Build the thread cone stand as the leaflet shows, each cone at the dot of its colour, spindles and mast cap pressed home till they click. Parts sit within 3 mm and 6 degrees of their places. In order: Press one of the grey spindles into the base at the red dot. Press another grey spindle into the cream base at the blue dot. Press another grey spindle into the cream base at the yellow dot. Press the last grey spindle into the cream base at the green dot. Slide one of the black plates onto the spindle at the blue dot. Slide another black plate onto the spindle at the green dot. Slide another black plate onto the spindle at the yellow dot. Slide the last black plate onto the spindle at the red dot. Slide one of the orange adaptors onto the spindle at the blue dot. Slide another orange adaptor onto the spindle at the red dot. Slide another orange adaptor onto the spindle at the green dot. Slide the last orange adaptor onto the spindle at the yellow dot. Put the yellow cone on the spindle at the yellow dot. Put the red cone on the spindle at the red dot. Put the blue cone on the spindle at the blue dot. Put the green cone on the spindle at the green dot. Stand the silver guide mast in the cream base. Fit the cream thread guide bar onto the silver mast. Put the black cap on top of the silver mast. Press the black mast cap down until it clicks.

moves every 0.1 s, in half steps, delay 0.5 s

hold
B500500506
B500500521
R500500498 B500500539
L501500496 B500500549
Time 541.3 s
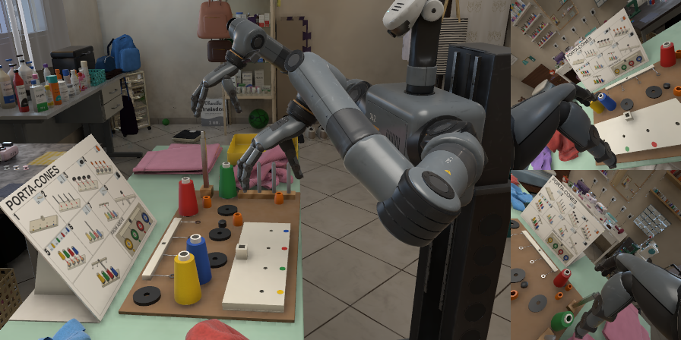C522 R469584572500600500401500483096t517487622i529606624m506607625r482607621e544576636 L504597476500600500599500517096t517513622i529394624m506393625r482393621e554578400

B500500546
B500500531
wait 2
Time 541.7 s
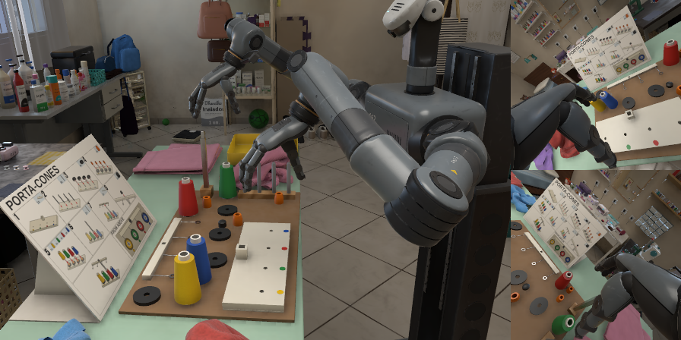C522 R467584567500600500402500479096t517487622i529606624m506607625r482607621e542576635 L506597473500600500598500520096t517513622i529394623m506393625r482393621e557578399

R499500506
hold
L500500498
hold
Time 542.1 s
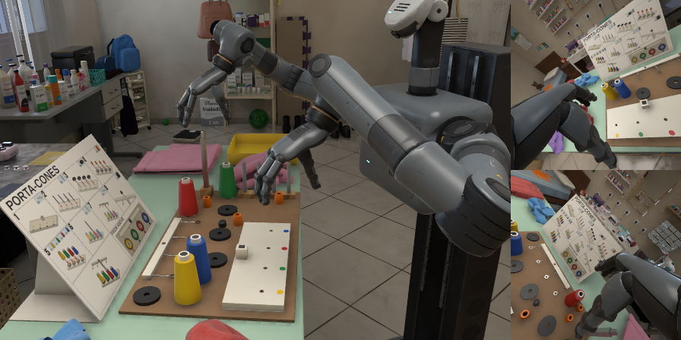C522 R463584549500600500405500468096t517487622i529606623m506607625r482607621e527576625 L512597461500600500595500532096t517513622i529394624m506393625r482393621e574578393

hold
hold
Re506492503
Re519466507
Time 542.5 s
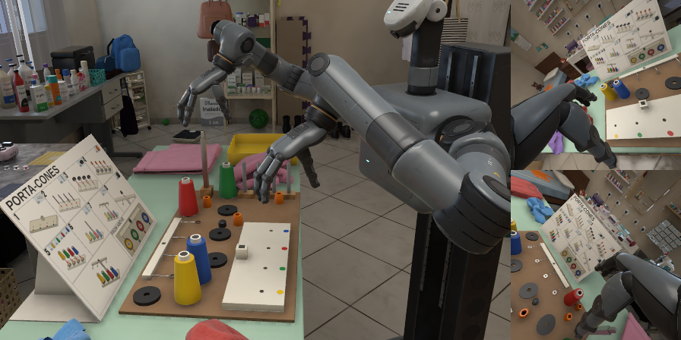C522 R463584551500600500405500469096t517487622i529606623m506607625r482607621e528576626 L512597462500600500595500531096t517513622i529394624m506393625r482393621e573578393

Re533440509
Re539432508
R502500500e536440503
Re528454500
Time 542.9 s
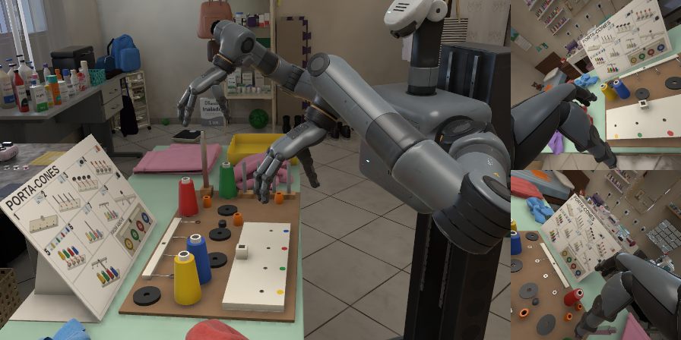C522 R463584551500600500405500469096t517487622i529606623m506607625r482607621e528576626 L512597462500600500595500531096t517513622i529394624m506393625r482393621e573578394

Re518470499
Re512478498
Re509482497
hold
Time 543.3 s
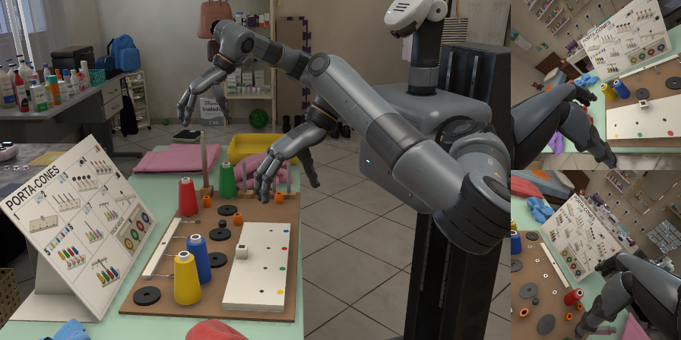C522 R463584551500600500405500468096t517487622i529606623m506607625r482607621e535563628 L512597462500600500595500531096t517513622i529394624m506393625r482393621e573578393

R500500502e506490499
Re506490499
hold
hold
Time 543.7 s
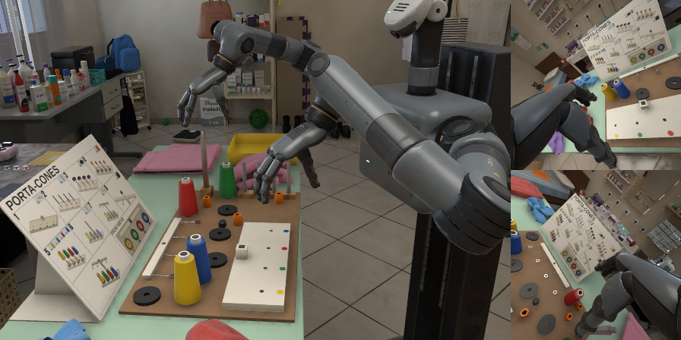C522 R463584551499600500405500468096t517487622i529606623m506607625r482607621e538557627 L512597462500600500595500531096t517513622i529394624m506393625r482393621e573578393

hold
Re503496496
hold
hold
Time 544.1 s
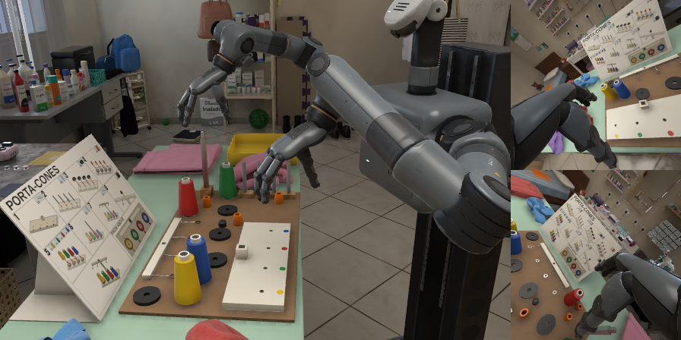C522 R463584551499600500405499468096t517487622i529606623m506607625r482607621e539556627 L512597462500600500595500531096t517513622i529394624m506393625r482393621e573578393

R502502498
hold
hold
hold
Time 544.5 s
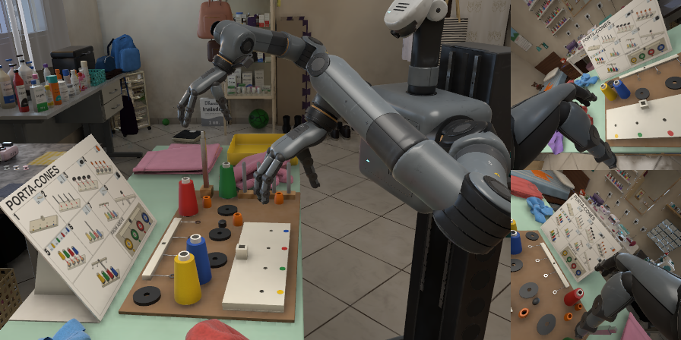C522 R463584551499600500405499468096t517487622i529606623m506607625r482607621e540555627 L512597462500600500595500531096t517513622i529394624m506393625r482393621e573578393

Lr501513502
Lr504545493
Lr505560469
Lr503547451
Lr501521456
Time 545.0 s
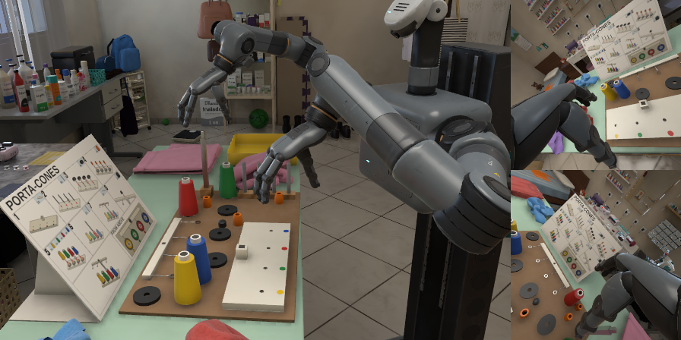C522 R463584551499600500405499469096t517487622i529606623m506607625r482607621e540555627 L512597462500600500595500531096t517513622i529394624m506393625r482393621e573578393

hold
hold
L500502510500502500500t500499500i500501500m500501500r500500497
L500504524500506500500t500494502i499506501m500507500e487488506
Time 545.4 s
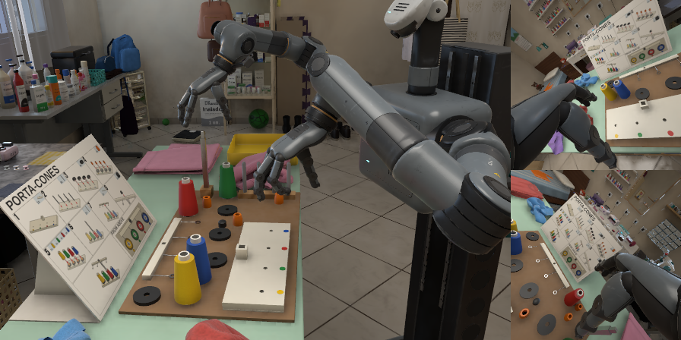C522 R463584551499600500405499469096t517487622i529606623m506607625r482607621e540555627 L512597462500600500595500531096t517513622i529394624m506393625r487455591e573578393

L499506536500508500500t500488502i499511501m500512500e483478507
L500506542500510500500t500486501i499514501m500512500
R500500502 L498508550500512502500t500489500i499512500m500512500
L498510556500514502500t500491499i499511500m500512500
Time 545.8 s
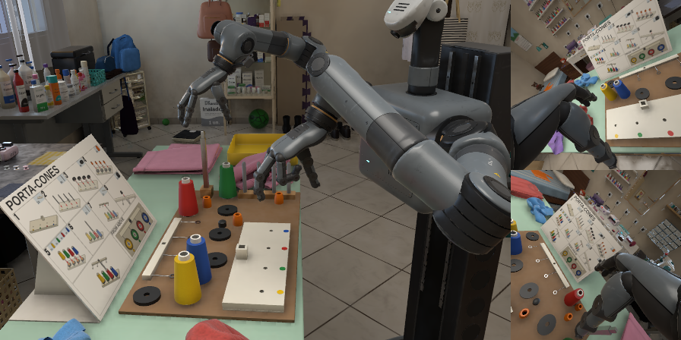C522 R463584551499600500405499469096t517487622i529606623m506607625r482607621e540555627 L512597463500600500595500531096t517513622i529395624m506393625r487460568e572578394

L499510559500518500500t500489500i499511500m500512500
L499510559500518500500t500487500i499512500m500512500
L499510559502518502500t500488500i499512500m500512500
L501510559502520502500t500490500i499512500m500512500
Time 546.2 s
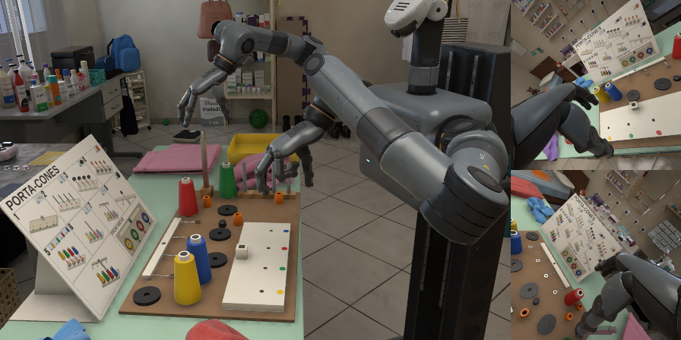C522 R463584551499600500405499469096t517487622i529606623m506607625r482607621e540555627 L512598470500600500597500525076t517499624i528408625m506406625r487460567e568576396

L499510559500520502500t500491500i499506500m500511500
L499510557500520500500t500491500i499506500m500505500
L499508557502522500500t500498499i500504499m500502499
L500508555502522502500t501483495i499512497m500510496r500500498
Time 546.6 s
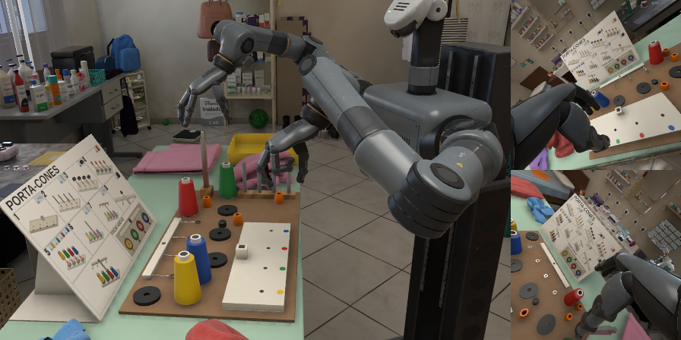C522 R463584551499600500405499469096t517487622i529606623m506607625r482607621e540555627 L511601483499600499599501512047t517486624i526423625m506421625r487460567e559576401

L500510553502520502500t500497500i500501500m500502500r500499500e471512530
L500510553502520502500t501487497i500506499m500505499r500500499e471514528
L498508552500520502500t499506502i500495501m500496502r500500501
L498508550500520500500t499505502
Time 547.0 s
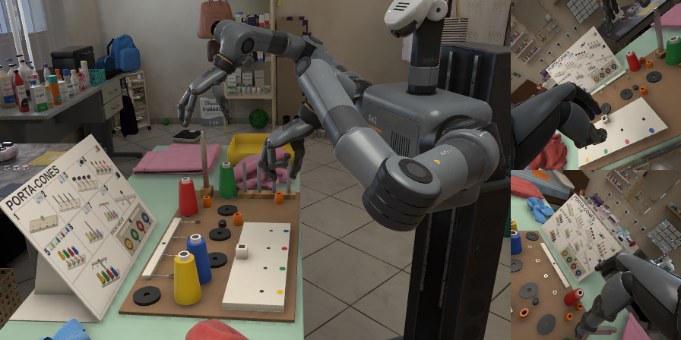C522 R463584551499600500405499469096t517487622i529606623m506607625r482607621e540555627 L511603496499600499600501497026t517475624i525433625m506433625r487460567e550577408

L500508551502522500500
L500508551502522502500
L498508550502520502500
L498510550502520500500
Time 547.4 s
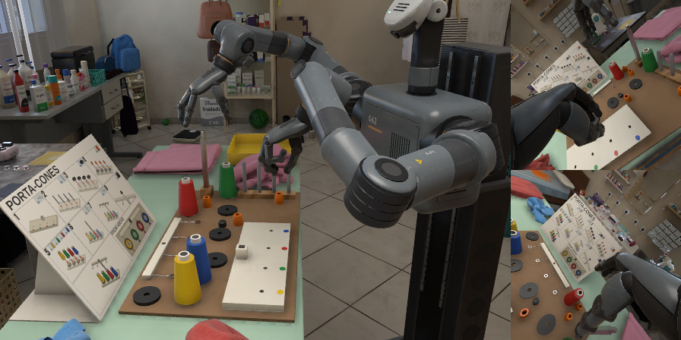C522 R463584551499600500405499469096t517487622i529606623m506607625r482607621e540555627 L511605509497600500598503479010t518465622i525439624m506438623r487460566e543579416

L498510550500520500500
L500508551502520502500e483514532
L500508551502520502500
L500508553502520500500
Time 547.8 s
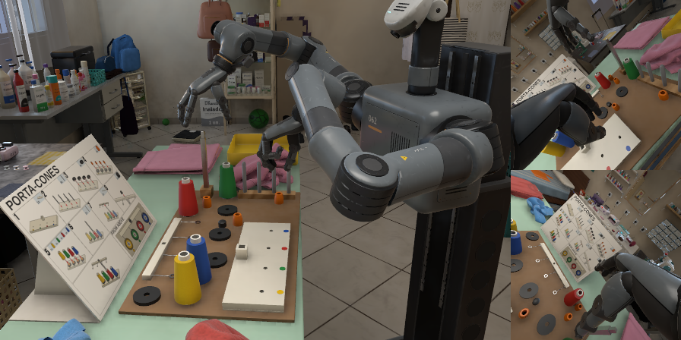C522 R463584551499600500405499469096t517487622i529606623m506607625r482607621e540555627 L511607520497600501593504464021t516472624i525434624m506434625r487460567e538580423

L500508553502522502500
L500510555502522502500
L500510555502520500500
L499508557502520500500
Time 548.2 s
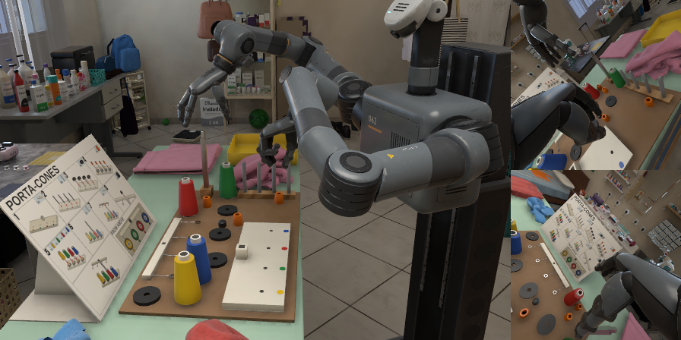C522 R463584551499600500405500469096t517487622i529606623m506607625r482607621e540555627 L511609530496600502588504452021t516472624i525434624m506434625r487460567e535581428

L498510556502520502500
L499510559502520502500e489510543
L499510559502518500500e491506545
L499510559502518500500e492480541
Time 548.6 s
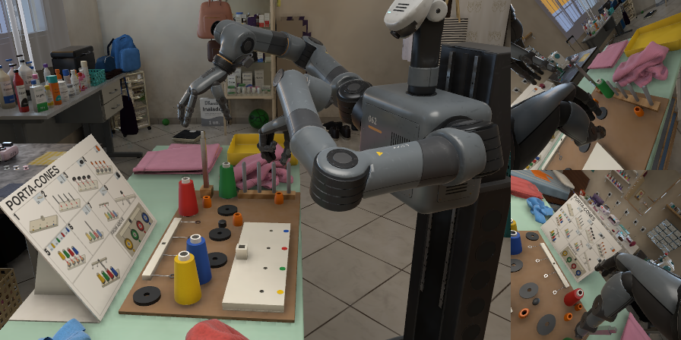C522 R463584551499600500405499469096t517487622i529606623m506607625r482607621e540556627 L511611542496600503579505438021t516472624i525434624m506434625r487460567e532582436

L499512557502518502500e493460535
L499512557502516500500e494468542
L500512553502514500500e494492540
L499514544502512500500
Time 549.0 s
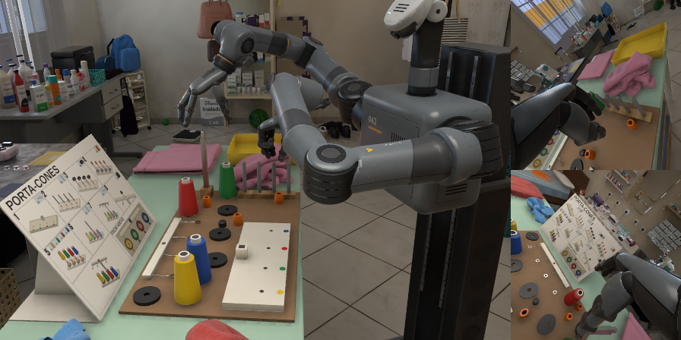C522 R463584551499600500405500468096t517487622i529606623m506607625r482607621e539556627 L510613556496600504567506426021t516472624i525434624m506434625r487460567e529584448

L499516534502508500500
R500500498 L500518524502506500500
L502518512
L500518502
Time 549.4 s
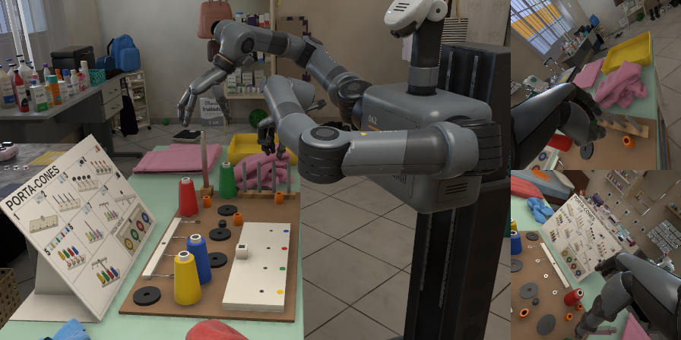C522 R463584551499600500405499469096t517487622i529606623m506607625r482607621e540555627 L510616567496600505559506419021t516472624i525434624m506434625r487460567e528578455

L500512500
L500506500
hold
hold
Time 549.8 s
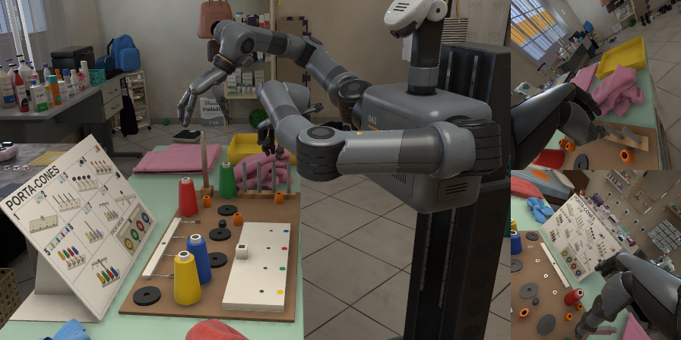C522 R463584551499600500405499469096t517487622i529606623m506607625r482607621e539555627 L510620574497600506553507416021t516472624i525434624m506434625r487460567e528580462

hold
L502508498t500493500i500504500m500505500
L503518496498502500500
L502526498t500493500i500504500m500505500
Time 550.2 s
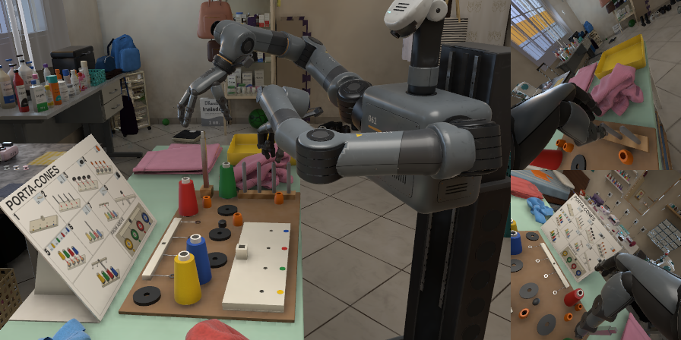C522 R463584551499600500405499469096t517487622i529606623m506607625r482607621e539555627 L510622574496600506554507416021t516472624i525434624m506434625r487460567e528581461

L500530500t500494500i500504500m500505500
L500526500t500494500i500504500m500505500
L500518498t500494499i500504500m500505500
L502512498t501496498i500501499m500501499
Lt501491497i500503499m500503498r500500498
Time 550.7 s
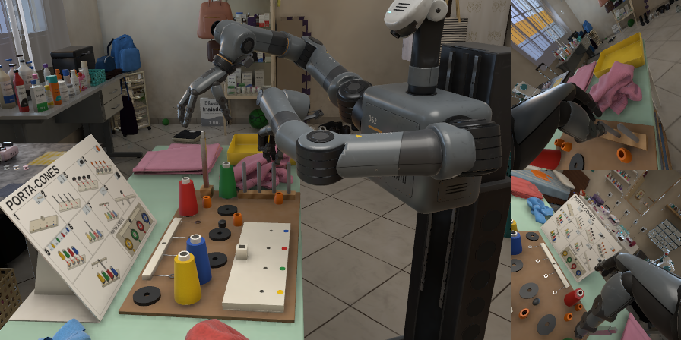C522 R463584551499600500405499469096t517487622i529606623m506607625r482607621e539555627 L510625574497600505553506415010t516465624i525438624m506439625r487460567e528582461

Lt502486495i500506498m500505497r500500497
Lt502486495i499507498m500506497r500500497
Lm500507497r500500497
Lr500500497
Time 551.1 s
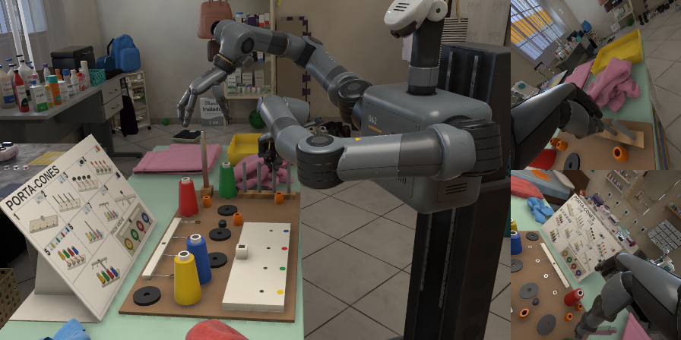C522 R463584551499600500405499469096t517487622i529606623m506607625r482607621e539555627 L510629574497600506553507415003t516462624i525441625m506443625r487460567e528584461

Lr500500497
Li499508497r500500497
hold
Lr500499497
R500496500 L498500500
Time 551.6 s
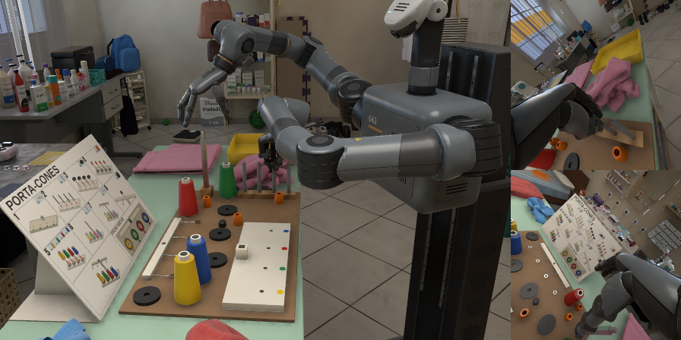C522 R463584551499600500405499469096t517487622i529606623m506607625r482607621e539555627 L510629574497600506553507415002t517460623i525440624m506443624r487460563e528584461

R500482500 L498484500
R500464500 L500466498i499507498r500499499
R500446500 L500452490500498502500
R500442498 L499452478500494500500e499484480
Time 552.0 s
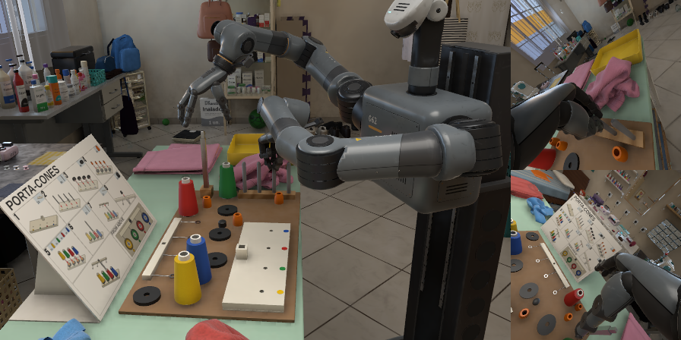C522 R463584551499600500405499469096t517487622i529606623m506607625r482607621e539555627 L510629574497600506553507415002t516460623i525441624m506443624r487460559e528584461

R500458498 L494462446500490500500
R498478498 L490474418500488500500
R498492498 L489486401500486500500
R500500498 L490494393500482500500
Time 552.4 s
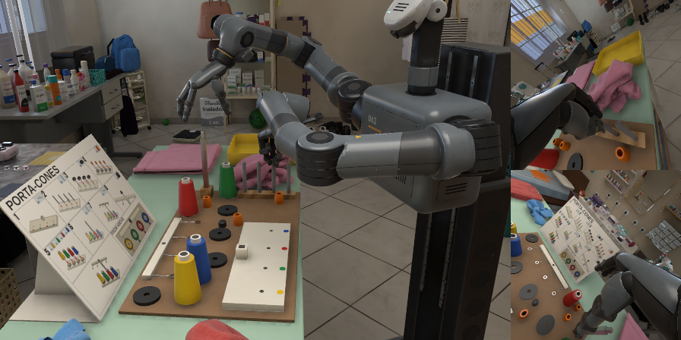C522 R463579551499600500405499469096t517487622i529606623m506607625r482607621e538555627 L510624574496600505553506415002t516460623i525441624m506443624r487458557e528582461

L490500393500480500500
L490502393498480498500e532508408
L490502393498480498500
R500500500 L488504393498480500500
